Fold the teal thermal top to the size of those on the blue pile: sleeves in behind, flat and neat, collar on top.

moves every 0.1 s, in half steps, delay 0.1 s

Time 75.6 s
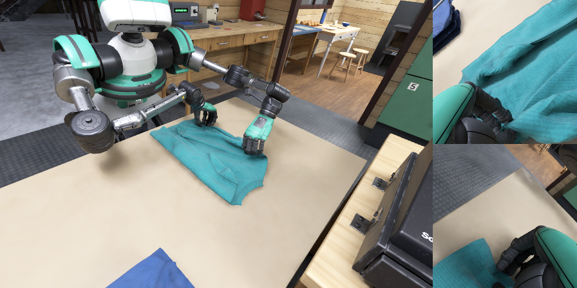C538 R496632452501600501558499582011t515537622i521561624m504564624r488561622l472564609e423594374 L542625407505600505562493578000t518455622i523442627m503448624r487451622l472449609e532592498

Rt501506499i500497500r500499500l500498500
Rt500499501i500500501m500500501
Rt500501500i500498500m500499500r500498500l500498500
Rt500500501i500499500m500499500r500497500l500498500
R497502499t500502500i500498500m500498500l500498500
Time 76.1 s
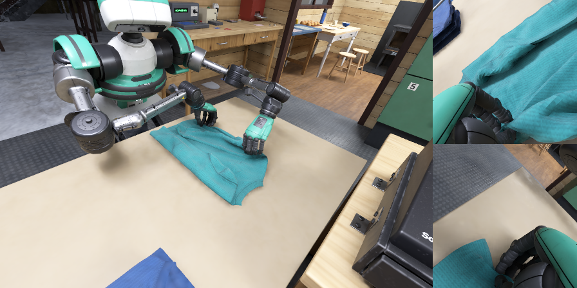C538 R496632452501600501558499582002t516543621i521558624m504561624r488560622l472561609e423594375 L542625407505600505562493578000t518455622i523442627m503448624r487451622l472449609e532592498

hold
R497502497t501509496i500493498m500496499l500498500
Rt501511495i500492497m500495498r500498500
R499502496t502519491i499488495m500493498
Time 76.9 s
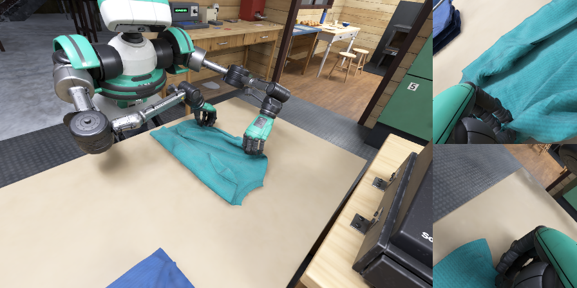C538 R495632451501600501558499582000t516544621i520559625m504558624r488556622l472558609e422594374 L542625407505600505562493578000t518455622i523442627m503448624r487451622l472449609e532592498

R499504496t504526486m500492497r500498500
Ri499481493m500491497l500498500
R497504499i498481492r500498500
hold
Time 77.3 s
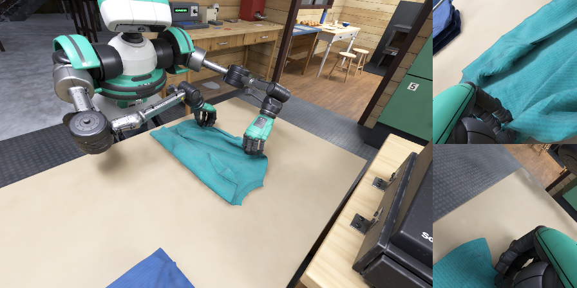C538 R495632451501600501558499582000t516544622i521559625m504557625r487554622l472556609e422594374 L542625407505600505562493578000t518455622i523442627m503448624r487451622l472449609e532592498

Rt504527485i500480492m501491496l501499500
Rr500499500
R499504498
hold
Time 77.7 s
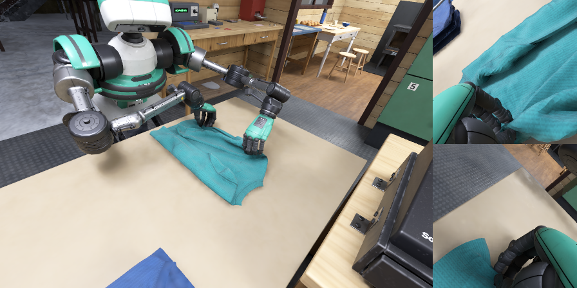C538 R495632451501600501558499582000t518544622i524558625m504557625r487553622l473555609e422594374 L542625407505600505562493578000t518455622i523442627m503448624r487451622l472449609e532592498

Rt502528485
hold
R497502499
R497498499500502500500i496480492r500499500l500499500
R498492501502504499500
R498486501504506499500m500490496
R496484501503506497500t502529484r500499499
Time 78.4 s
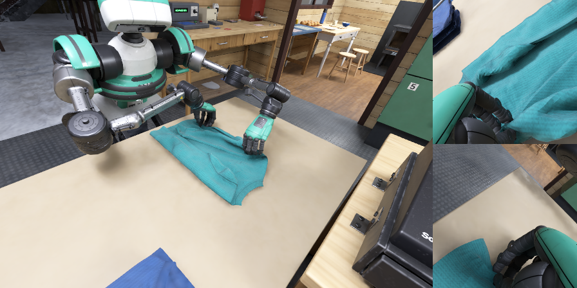C538 R495631451501600502559498581000t518544622i524558626m504557625r487553622l473554609e421594374 L542625407505600505562493578000t518455622i523441627m503448624r487451622l472449609e532592498

R496482501503506497500i495480491
R496482501503506497500r500499500l500499500
R498482501503506497500i497479491
R498484501501506497500
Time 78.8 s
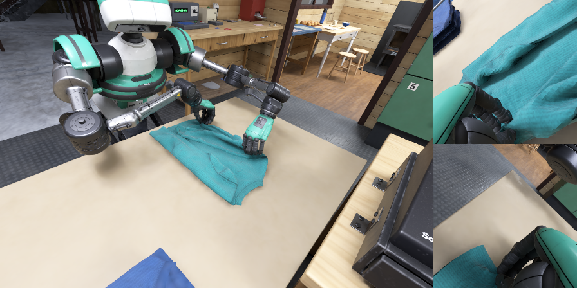C538 R494627451504600504563495578000t515545622i517559625m504555625r487552622l473553609e420594373 L542625407505600505562493578000t518455622i523441627m503448624r487451622l472449609e532592498

R498486501502504499500m501492496
R498490501502502499500
R498494501i500478491r500499500
hold
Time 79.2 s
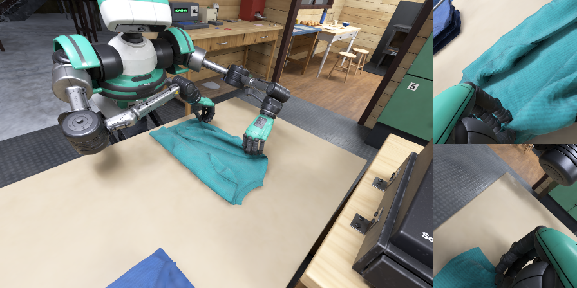C538 R494625451505600505565493576000t517545622i520559626m504554624r487551622l473553609e419593372 L542625407505600505562493578000t518455622i523441627m503448624r487451622l472449609e532592498

hold
Rt504528484
hold
R498498501 L500496500502500499500
R498496501502502499500 L499492498503500497500
R497492499503502497500 L496488495505502496500
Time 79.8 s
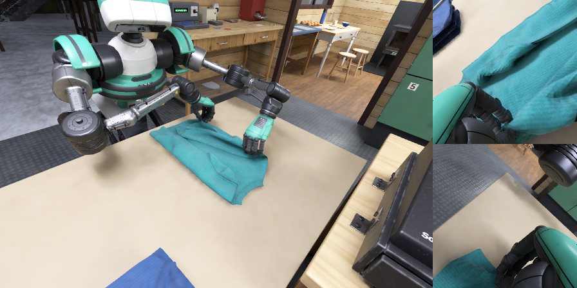C538 R494625451505600505564493576000t516545622i518559626m504554624r487550622l473553609e419593372 L542625407505600506562492578000t518455622i523441627m503448624r487451622l472449609e532591498

R495490498505500496500 L493488494506502493500
R493490498505500496500 L495488491508502493500
R492490497505502496500 L495486491508502493500
R492488497504502494500 L492484490508502493500
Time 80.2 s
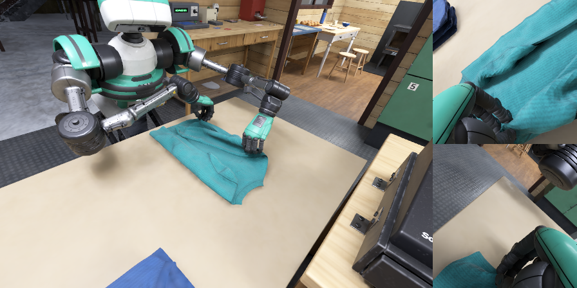C538 R494623451507599508565489575000t516545622i518559626m504554624r487550622l473553609e417594371 L541622406509599510563487577000t518455622i523441627m503448624r487451622l472449609e532589495

R492488495506502493500 L491484486508500493500
R490490495507500495500 L488486485510502492500
R489492493507500495500 L487488483509502490500
R489492493507502495500 L487490482509502490500
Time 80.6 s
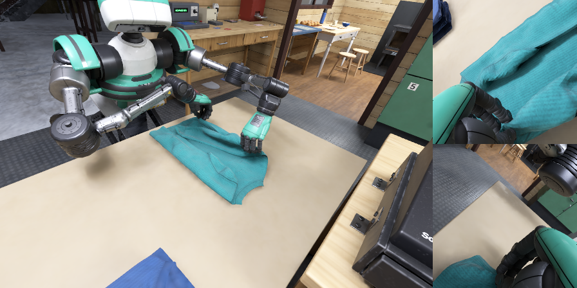C538 R492621450511599512565484574000t516545622i518559626m504554624r487550622l473553609e413595369 L540620403514598516563479575000t518455622i523442627m503448624r487451622l472449609e531586490

R486492492507502495500 L487492482510502492500
R486494492506502493500 L484492480510502492500
R486494490506502493500 L484494480509502490500
R486496490507502495500 L484498480509502490500
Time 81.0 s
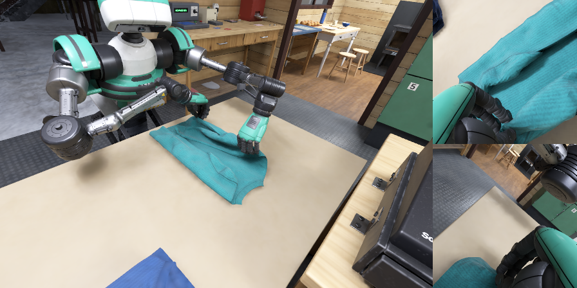C538 R490619449515598516565478572000t516545622i518559626m504554624r487550622l473553609e407596368 L537618400520595522562470572000t518455622i523442627m503448624r487451622l472449609e529583483

R488498490507502495500 L484500480509502490500
R488500490507500495500 L484500480508502493500
R486500492507500495500e469500492 L485502482508502493500
R488502492505502496500 L485504484508502493500
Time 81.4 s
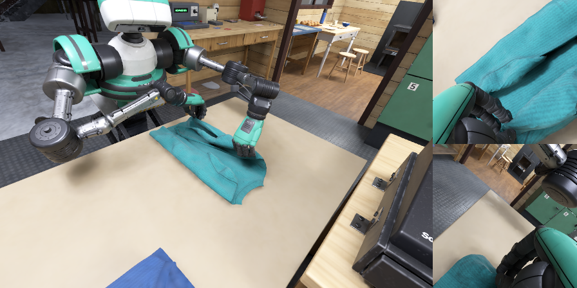C538 R487619447520596520565472571000t516546622i518559626m504554624r487550622l473553609e401598367 L534618396527592528561461569000t518455622i523442627m503448624r487451622l472449609e526581477

R488502492505502496500m501492496 L487506483508502493500
R488504492505500496500 L488506485506502493500
R491504493505500496500 L491506488504502494500
R494502496 L493504492503500497500
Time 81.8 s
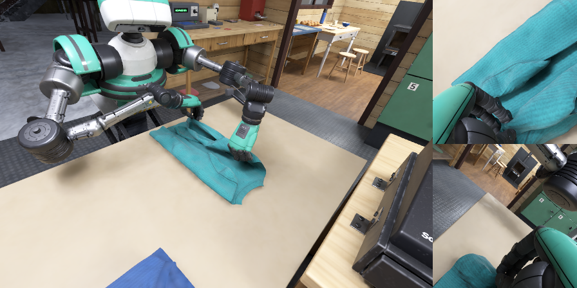C538 R485619445523595523565467569000t516546622i518559626m504554624r487550622l473553609e395598365 L531619393531589532560455566000t518455622i523442627m503448624r487451622l472449609e523580471

hold
hold
hold
hold
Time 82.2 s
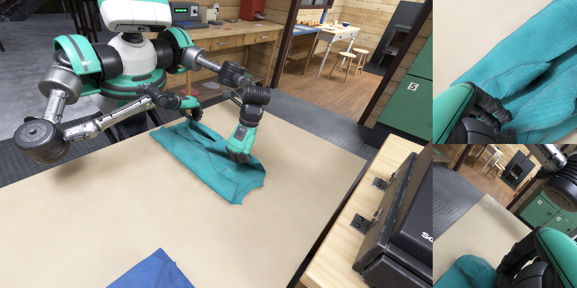C538 R485620444524594524564466568000t516546622i518559626m504554624r487550622l473553609e393599365 L531619392533588534559453566000t518455622i523442627m503448624r487451622l472449609e522580470

R495502498 L497502497501500497500
R492504495502502499500 L493504494
R489506493 L492506490503500497500
R491508493503500497500 L492508490505500496500
R492510497503500497500 L492510490505502496500
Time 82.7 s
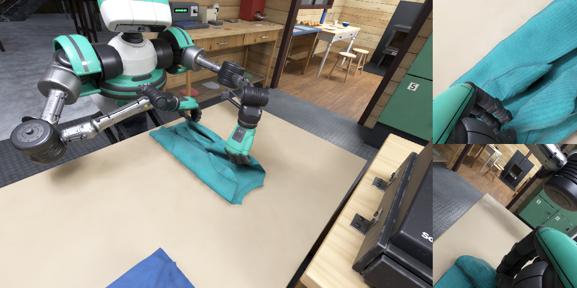C538 R483621443524594525565465568000t516546622i518559626m504554624r487550622l473553609e391599365 L530620391534587535558452565000t518455622i523442627m503448624r487451622l472449609e521580469

R492512497503502497500 L492510490504500494500
R495512498504502499500 L493512492504500494500
R496512501504500499500 L495512491504500494500
R499512503504500499500 L495512493505500496500
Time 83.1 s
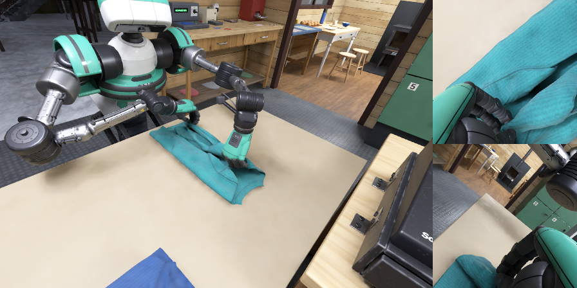C538 R482623442527593527564462566000t516546622i518559626m504554624r487550622l473553609e387600366 L528622389537585538557447563000t518455622i523442627m503448624r487451622l472449609e518579465

R500512504 L496512495505500496500
R502512506501502497500 L499512496503500497500
R503510507501500497500 L499510498503500497500
R500506506502500499500
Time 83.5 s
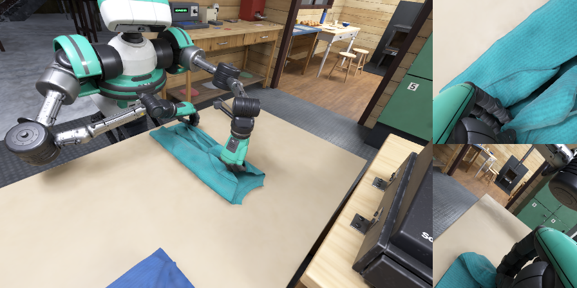C538 R482625443528592528564460566000t516546622i518559626m504554624r487550622l473553609e386602366 L527625388539583541555444561000t518455622i523442627m503448624r487451622l472449609e516580463

hold
hold
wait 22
R501498502497500503500 L503498501
R501498502493500505500t503523488i502481492m500494497r500501500l500501500 L506494504
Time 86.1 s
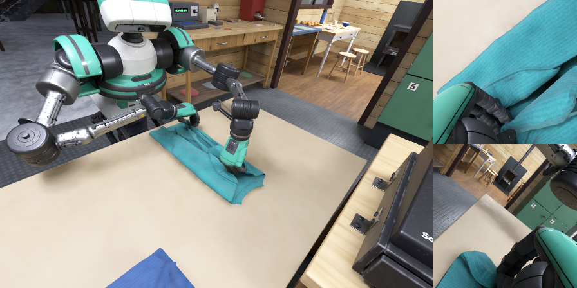C538 R483626443528591529564460565000t516546622i518559626m504554624r487550622l473553609e386602366 L527626388540582541555443561000t518455622i523442627m503448624r487451622l472449609e515580462

R501496502492500507500t501507497i502491496m500500499r500506500l499505500 L507492508
R499496503491500510500t499494502i502497499m500503501r500507500l500506500 L507492508
R499496503488500513500t498484503i501505500m500509501r500509500l500511500 L509494507
R499498503486500514500t499488503i501501500m500504501r500504500l500505500 L510496509
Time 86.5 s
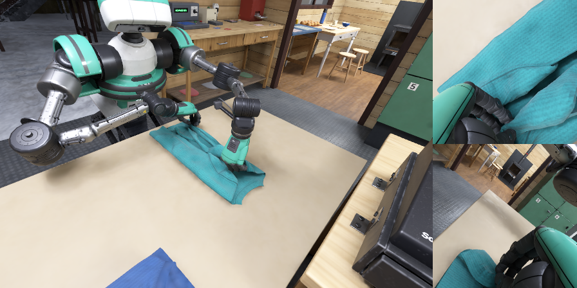C538 R483626443524594524566466567000t516544622i520558626m504556625r487555622l472557609e389601366 L529625389540582541555443561000t518455622i523442627m503448624r487451622l472449609e516580464

R499496503485500512500t500487501i501507500m500507500r500508500l500508500 L511496511
R499496503485500512500t500498500i500501500m500501500r500503500l500501500 L509498512
R501496504486500514500t500494500i500506500m500506500r500507500l500506500 L508500510
R502494506486500514500t500499500i500502500m500501500r500502500l500502500 L505502509
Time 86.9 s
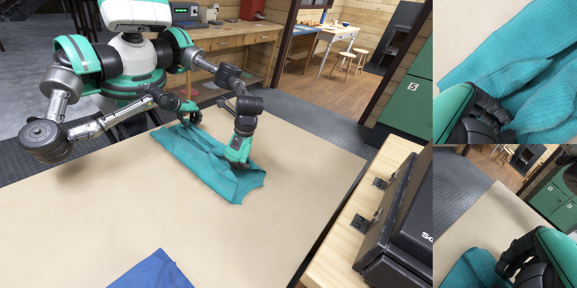C538 R482625444515598515568479570018t515530625i521563625m504563625r487563622l472565609e396598366 L531624391540582541555443561000t518455622i523442627m503448624r487451622l472449609e518580465

R503492507485500512500t500494500i500507500m500506500r500507500l500507500 L507502506
R503490507486502509500t500499500i500501500m500501500r500501500l500501500 L505502507
R502486512489502511500t500494500i500506500m500506500r500506500l500506500
R504484518489500511500t500492500i500507500m500508500r500508500l500508500 L501500502
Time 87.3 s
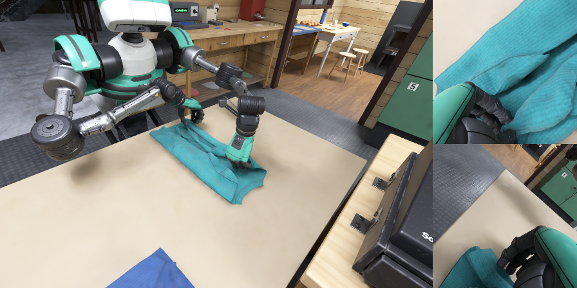C538 R482624445506600506570492571026t515526625i521568626m504568626r487568622l472570609e405595366 L532625392540582541555443561000t518455622i523442627m503448624r487451622l472449609e519580467

R508482522492498507500
R510482522495500504500
R511484524
R510488522
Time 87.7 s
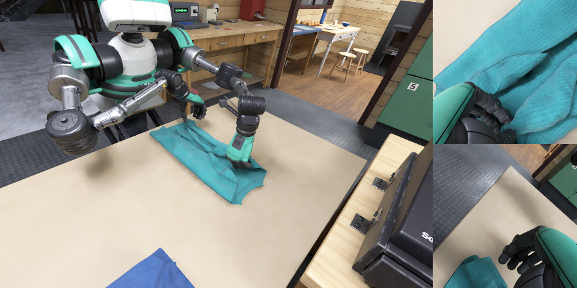C538 R484621448500600500570500571040t515519625i521574626m504575626r487576622l472578609e414591369 L532625393540582541555443561000t518455622i523442627m503448624r487451622l472449609e519580467

R510492520
R508494514
R504496509
hold
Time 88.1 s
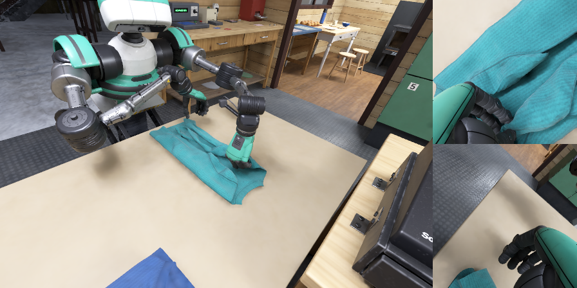C538 R486619452500600500570500571041t515519625i521575626m504575626r487576622l472578609e419590371 L532625393540582541555443561000t518455622i523442627m503448624r487451622l472449609e519580467

hold
hold
hold
R503500501497502503500t500503500i500498500m500498500r500498500l500498500 L500498500497500503500
R505502502496504506500t500505500m500499500r500496500l500496500 L501498502493500505500
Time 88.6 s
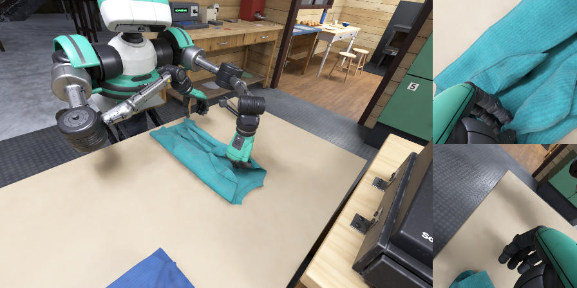C538 R486619453500600500570500571041t515519625i521575626m504575626r487576622l472578609e419590371 L532625393540582541555443561000t518455622i523442627m503448624r487451622l472449609e519580467

R507502502495506508500t501513498i500494499m500497499 L501498502490500508500e513500518
R508504503493508509500t500503500i500498500m500499500 L503498503489500511500
R508504503491508510500t500498500m500498500 L503496501488500513500
R508506503489508511500 L501498504488500513500
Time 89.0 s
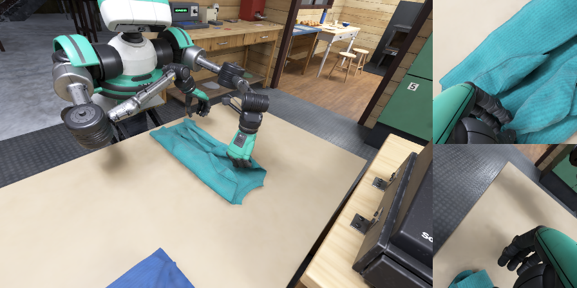C538 R487619453494600496573508568030t515527624i521571625m504573625r487572622l472574609e423588373 L532625393534587535558451565000t518455622i523442627m503448624r487451622l472449609e521581470

R507508502490510512500 L501498502487500511500
R507510502490510512500t500499500m500499500 L503498503487500511500
R507514502490510512500 L501498502489500511500
R506514500490512512500 L501498502492500507500
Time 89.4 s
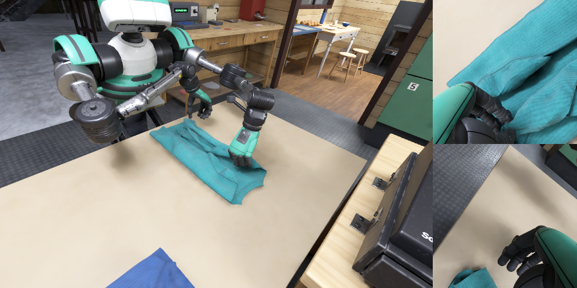C538 R488621453484598489576519562034t515522624i521571625m504572625r487572622l472574609e428586376 L532625393527593527562462569000t518455622i523442627m503448624r487451622l472449609e524583474

R506516500490512512500e523484515 L500500500495500504500
R504516499490510512500
R502516499490510512500
R500516500491510510500
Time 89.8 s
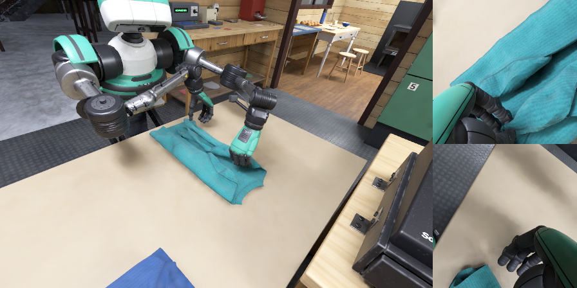C538 R489625452474595484578530554034t515522624i521571625m504572625r487572622l472574609e433583379 L532625393524594524563466570000t518455622i523442627m503448624r487451622l472449609e525584476

R499516498491508510500
R499514498491508510500
R499512498493506509500
R498510501494506507500
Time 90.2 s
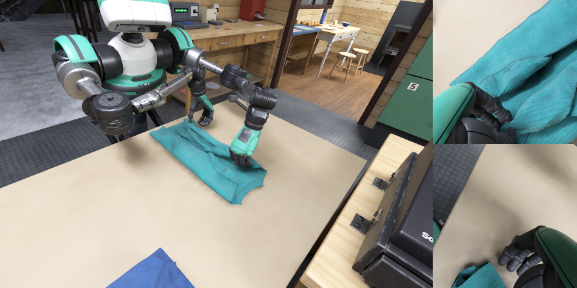C538 R489628452466592480579540547034t515522624i521571625m504572625r487572622l472574609e436582382 L532625393524594524563466570000t518455622i523442627m503448624r487451622l472449609e525584476

R499506498
hold
R500500500
hold
R498500501i500499500r500498500l500498500
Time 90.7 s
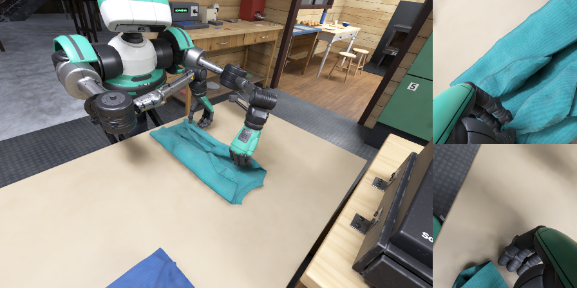C538 R489629452463591479579542544034t515522624i521571625m504572625r487572622l472574609e437582383 L532625393524594524563466570000t518455622i523442627m503448624r487451622l472449609e525584476

R496500500t501505499i500497499m500499499r500493500l500494500
R492502497t501511498i500494499m500497499
R490502495t502521494i500489497m500494498
R490502495t502521494i499489498m500494499l501498500
R492500497t499496502i500500501m500498501
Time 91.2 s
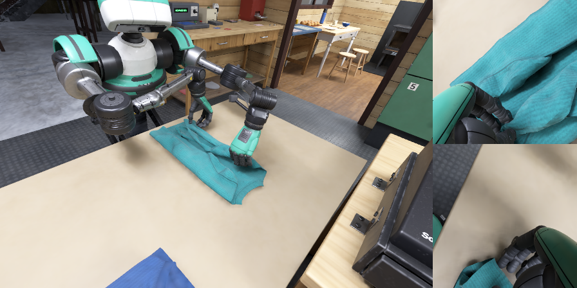C538 R487629451464591479579542545019t516532622i521565624m504569624r487566622l472568609e436582382 L532625393524594524563466570000t518455622i523442627m503448624r487451622l472449609e525584476

R492500497t499495502i500502501m500501501r500498500l500497500
R492500497t500507498i500495499m500496500r500496500l500496500
Rt503528487i499484494m500491497l500496500
R496498500
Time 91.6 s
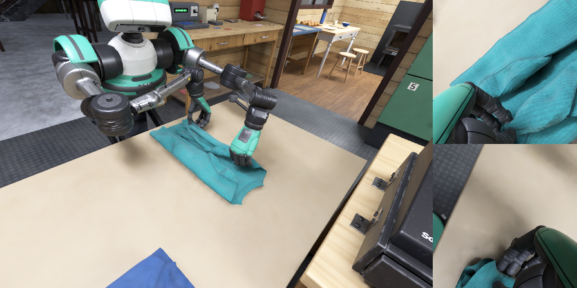C538 R486630450464591479579542545012t516537622i521562624m504566625r487564622l472566609e435583381 L532625393524594524563466570000t518455622i523442627m503448624r487451622l472449609e525584476

Rt503520490i500487495m500493497r500497500l500497500
hold
R500498500t503520490i500485495r500497500l500498500
R500496500i499484494m501494498l500498500
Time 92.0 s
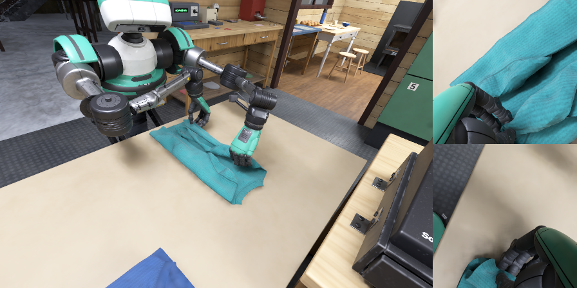C538 R485629450464591479579542544000t517545620i521560624m504560623r487560622l472562609e435583381 L532625393524594524563466570000t518455622i523442627m503448624r487451622l472449609e525584476

R500496500t502520489r500498500l500498500
Rt503521489i499482494m500493499r500498500l500498500
hold
Rt502522488i498482493m500493498r500498500l500498500
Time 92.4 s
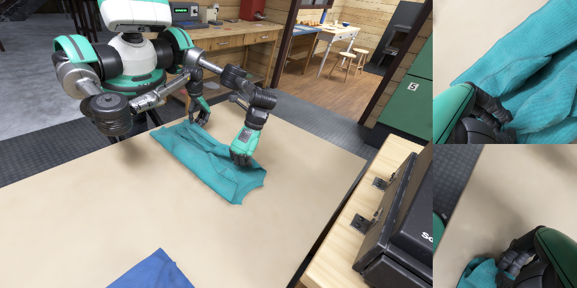C538 R485629450463591479579542544000t517545620i522560624m504559623r487558622l472559609e435582381 L532625393524594524563466570000t518455622i523442627m503448624r487451622l472449609e525584476

Rt502524487i497482492m501492497r500498500l500498500
Ri497481492l500498500
hold
Rr500499500
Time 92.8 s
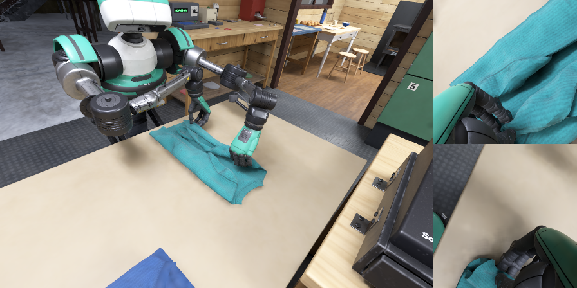C538 R485629450463591479579542544000t516545621i520559625m504558624r487555622l472557609e435582381 L532625393524594524563466570000t518455622i523442627m503448624r487451622l472449609e525584476

Rl500499500
R498496501502498499500
R498492501505496496500t504525487
R496486501507496491500
R496484501510494488500i501480492
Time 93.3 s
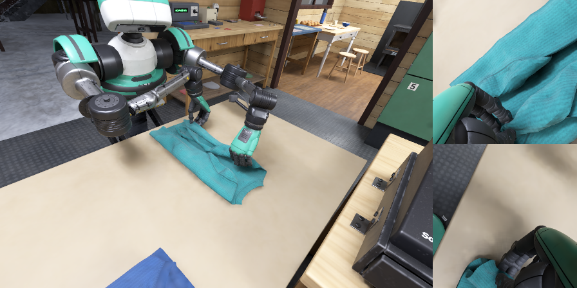C538 R485628450466592480579540547000t516545621i519560625m505558624r487555622l472556609e434583380 L532625393524594524563466570000t518455622i523442627m503448624r487451622l472449609e525584476

R494482502511494485500i501479492m500492497r500499500
R492482501511492485500
R492480501513492484500t502525486l500499500
R489482500515492484500m500491496r500499499
